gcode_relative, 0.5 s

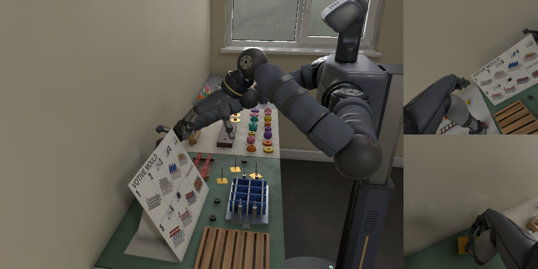R 755 -88 60, 26 23 -94, 65 -76 0, 0, tips 17 38 106, 19 53 108, 6 44 71, -10 40 63, -21 39 57. L 450 400 426, 0 0 -100, -100 0 0, 96, tips 15 12 123, 21 -106 124, 4 -106 125, -13 -107 122, -28 -104 102. Base. Camera 319 1250 813, 16 -90 -41, -98 -17 -1

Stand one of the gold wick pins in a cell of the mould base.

T1 G91 G1 X-88.1 Y7.7 Z34.0 A1.4 B0.3 C8.1 S0.0
T1 M100 (index) 0.9 -1.4 -0.7
T1 M100 (middle) 0.1 0.1 -4.4
T1 M100 (ring) -0.9 0.8 -3.0
T1 M100 (little) -0.6 1.1 -3.3
